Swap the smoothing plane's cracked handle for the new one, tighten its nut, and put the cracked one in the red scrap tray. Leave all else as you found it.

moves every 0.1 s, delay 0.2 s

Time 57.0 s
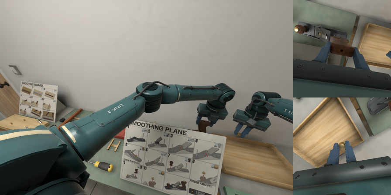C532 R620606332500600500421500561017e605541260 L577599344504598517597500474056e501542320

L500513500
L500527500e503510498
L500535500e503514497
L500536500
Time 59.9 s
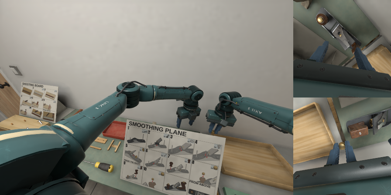C532 R587610341501600500404501528017e593542269 L549607352502600498593499536070e472546335

R487501503500496500500 L448507520491465493500e437508504
R494501501 L448509519492466492500e438509499
L454509518494469491500e443508494
L460508516495473492500e451505491
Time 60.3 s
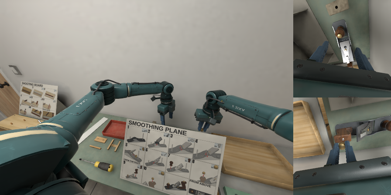C532 R578610343501600499402501518017e590542271 L526609361516598488562499578070e445549337

L469506513497479494500
L480504509498486496500
L488503505499492498500
L495501502500497499500
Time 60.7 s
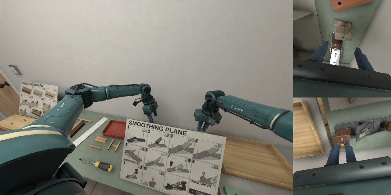C532 R578611343501600500402501518017e590542271 L510612367531595490530500596070e428551334

hold
hold
R500508501
R501517501500499500500
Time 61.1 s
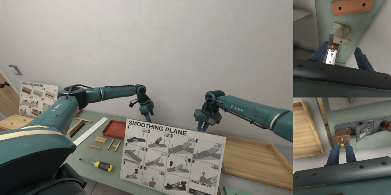C532 R578611343501600500402501518017e589542271 L508612368533594491525500597070e427551333

R501518500
R501513500
R500509500
R500507500500504500500
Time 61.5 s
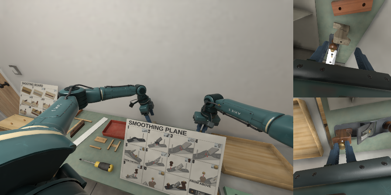C532 R578617343501600499402501517017e588546272 L508612368533594491525500597070e427551333

R500504500500525500500
R501502500501548500500
R501501501501558500500
R501501500500559500500
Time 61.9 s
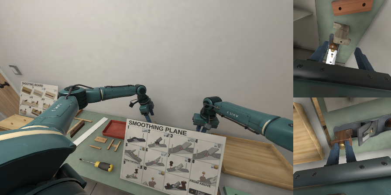C532 R578619343501600499409501542017e588546272 L508612368533594491525500597070e427551333

R501501500500559500500
R501501500500560500500
R501501500500559500500
R501501500500560500500
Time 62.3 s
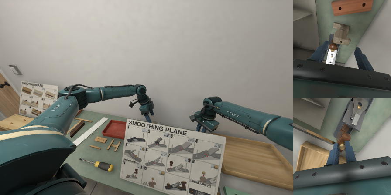C532 R578619343500600500475500597017e588546272 L508612368533594491525500597070e427551333

R501501500500560500500
R501501500500560500500e498495502
R501501499500560500500
R501501499500560499500
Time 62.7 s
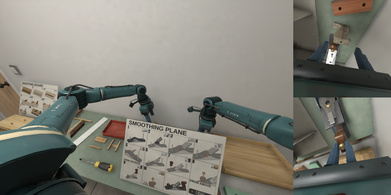C532 R578619343500600500561500580017e588545272 L508612368533594491525500597070e427551333

R501501499500560499500
R500501499500559500500 L500500500
R500501499500559500500
R500501500500559500500
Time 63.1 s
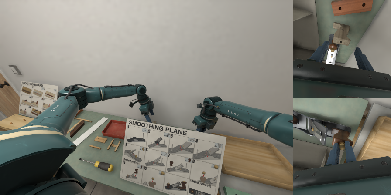C532 R578619343500600500600500502017e587543272 L508612368533594491525500597070e427551333

R500501500500560500500
R500501500500559500500
R500501500500560500500
R500501500500559500500e495495502
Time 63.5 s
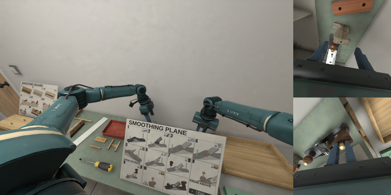C532 R578619343500600500564500423017e587542273 L508612368533594491525500597070e427551333

R500501500500559500500
R500501500500560500500
R500501501500560500500
R500501501500556500500
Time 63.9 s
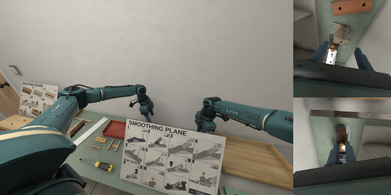C532 R578619343501600500481500402017e586540273 L508613368533594491525500597070e427551333

R500499501501534500500
R500497501500513500500
R500497501500502500500
hold
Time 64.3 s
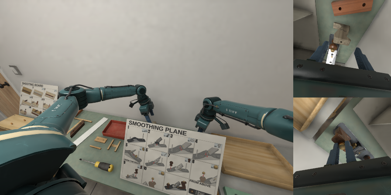C532 R578619343500600500425500434017e585539274 L508613368533594491525500597070e427551333

hold
R500500500500500500500
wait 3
R500498500500475500510
R500497501500450500508
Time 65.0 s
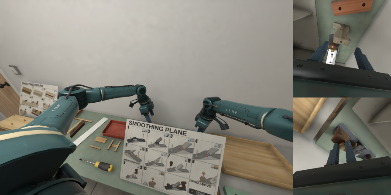C532 R578619343501600499425500434017e585539274 L508613368533594491525500597070e427551333

R500497501500441500500
R500501499500441500500
R500501499500440500500
R500500500500440500500
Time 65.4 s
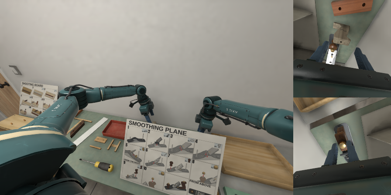C532 R578618344501600500485500401025e586541273 L508613368533594491525500597070e427551333

R500500500500440500500
R500501500500440500500
R500501500500441500500
R500501500500441500500
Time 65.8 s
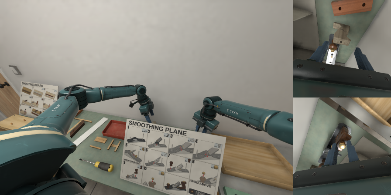C532 R578618343501600500568500427025e587543272 L508613368533594491525500597070e427551333

R500500500500440500500
R500500500500441500500
R500500500500440500500
R500501500500440500500
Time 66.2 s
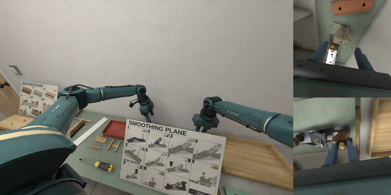C532 R578619343500600500600500507025e588544272 L508613368533594491525500597070e427551333

R500500500500440499500e499500502
R500500500500441499500
R499500500500440500500
R500501499499441500500
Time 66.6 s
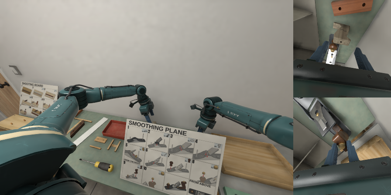C532 R578619343501600500556499583025e588545272 L508613368533594491525500597070e427551333

R501500500499441500500
R500500500500441500500
R500501500500440500500
R500501500500440500500
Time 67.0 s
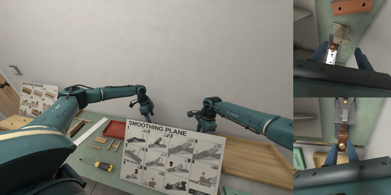C532 R578619343501600500471501596025e588546272 L508613368533594491525500597070e427551333

R500500500499441500500
R500500500500448500475
R500500500500490500500
R500500500500535500500
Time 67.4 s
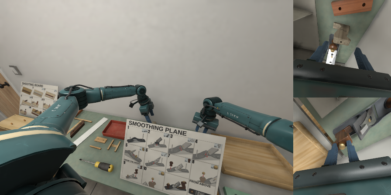C532 R578619343501600500408501538024e589548271 L508613368533594491525500597070e427551333

R500500500500556500500e499496501
R500500500500559500500
R500500500500559500500
R500500500500560500500
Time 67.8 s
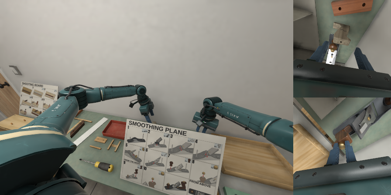C532 R578619343500600500436500577017e588547272 L508613368533594491525500597070e427551333

R500500500500559500500
R500500500500560500500
R500500500500560500500
R500500500500559500500e498494501
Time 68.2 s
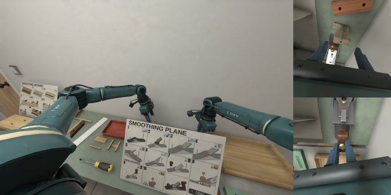C532 R578619343500600500531500595017e588546272 L508613368533594491525500597070e427551333

R500500500500560500500
R500500500500560500500
R500500500500560500500
R501499500500559500500
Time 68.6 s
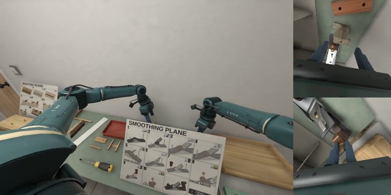C532 R578619343500600499589500545017e587545272 L508613368533594491525500597070e427551333

R501499500500559500500
R501499500500560499500
R501499500500559499500
R501499500500559500500
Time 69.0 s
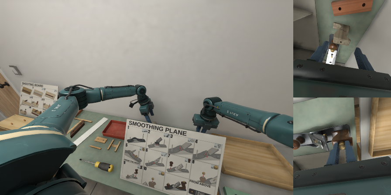C532 R578619343500600499591500458017e587543272 L508613368533594491525500597070e427551333

R501499500500559500500
R501499500500560499500e497493501 Le500501500
R501499500500560499500
R501499500500560500500
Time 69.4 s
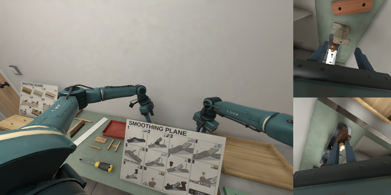C532 R578619343500600499525499403017e586542273 L508613368533594491525500597070e427551333

R501499500500560500500
R501499500500552499510
R501499500500510499508
R499500500500465500500
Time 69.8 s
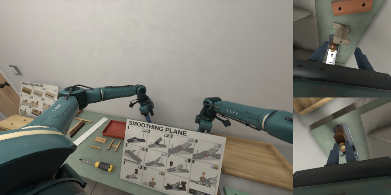C532 R578619343500600499440500420017e585540273 L508613368533594491525500597070e427551333

R499501499500444500500
R500500500500440500500
R500500500499440500500
R500501500499441500500
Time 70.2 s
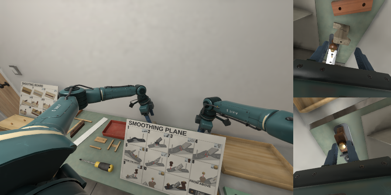C532 R578619343501600500485500401025e586541273 L508613368533594491525500597070e427551333

R500501500500440500500
R500500500500440500500
R500500500500441500500
R500500500500440500500
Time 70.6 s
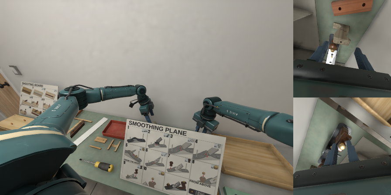C532 R578619343501600500568499427025e587543272 L508613368533594491525500597070e427551333

R500500500500440500500e501501500
R499500500500441500500
R499500500500441500500
R500500500500441500500
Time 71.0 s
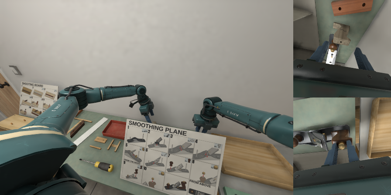C532 R578619343501600500600499508025e588544272 L508613368533594491525500597070e427551333

R500500500500441500500
R500500500499440500500
R500500500499440500500
R500500500500440500500
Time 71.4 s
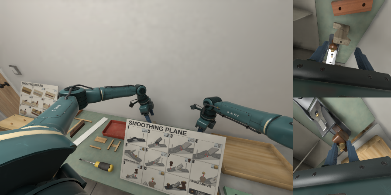C532 R578619343501600500557500582025e588546272 L508612368533594491525500597070e427551333

R501500499500440500500
R500500500500441500500
R500500500500441500500
R500500500500441500500e500499501
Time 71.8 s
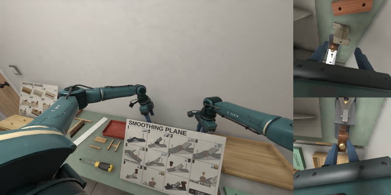C532 R578619343501600500471500596025e588547271 L508612368533594491525500597070e427551333

R500500500500441500500
R499500500500444500500
R500500500499465500500
R500500500
